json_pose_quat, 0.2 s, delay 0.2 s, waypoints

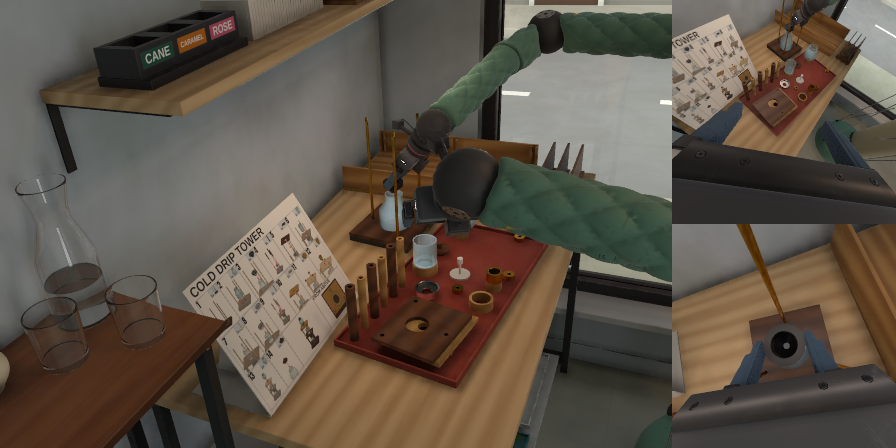R 937 -200 162, 54 -21 -82, -35 -94 1, 55. L 760 486 431, 17 -75 -64, -97 -22 0, 110. Camera 710 1385 927, 21 -85 -49, -98 -20 -9
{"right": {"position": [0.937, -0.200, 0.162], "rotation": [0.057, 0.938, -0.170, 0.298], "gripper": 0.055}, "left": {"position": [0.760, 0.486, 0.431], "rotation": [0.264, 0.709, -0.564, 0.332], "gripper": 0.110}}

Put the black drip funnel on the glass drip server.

{"right": {"position": [0.936, -0.200, 0.150], "rotation": [0.055, 0.938, -0.170, 0.295], "gripper": 0.049}, "left": {"position": [0.760, 0.487, 0.431], "rotation": [0.267, 0.708, -0.564, 0.330]}}
